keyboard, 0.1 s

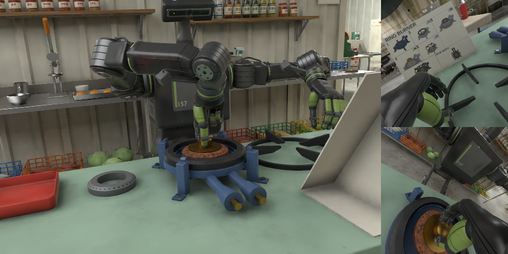R 21 235 781, 1 100 0, -7 0 100, 24, tips 17 24 124, 24 62 125, 6 64 125, -9 41 57, -21 41 52. L 367 250 929, -16 97 -21, -31 15 94, 32, tips 15 -23 124, 21 -71 125, 4 -70 125, -12 -71 121, -27 -73 110. Base. Camera 325, -1 25 97, 100 5 0

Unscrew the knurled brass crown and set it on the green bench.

R> q13 x15
